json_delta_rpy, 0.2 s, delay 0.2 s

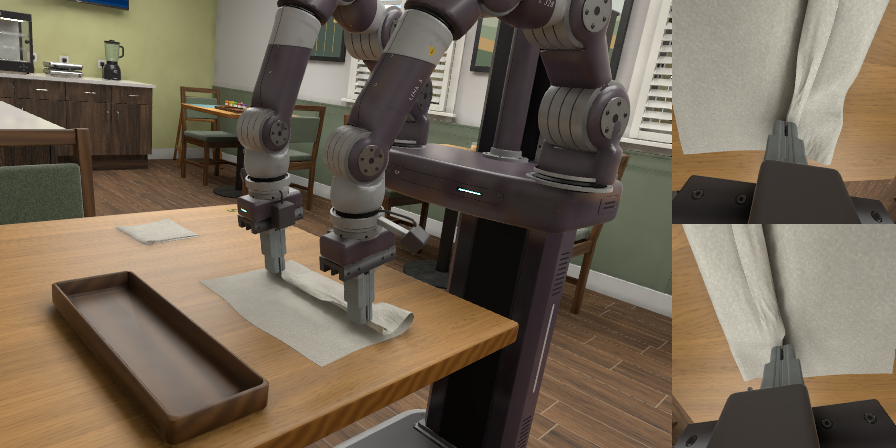R 405 -113 30, -18 0 -98, 98 0 -18, 2. L 407 96 29, -19 0 -98, -98 0 19, 2. Base. Camera 898 559 332, -66 -71 -26, -75 65 10

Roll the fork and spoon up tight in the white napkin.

{"right": {"position": {"x": 0.4, "y": 0.2, "z": -0.6}, "grip": 0.00}, "left": {"grip": 0.00}}
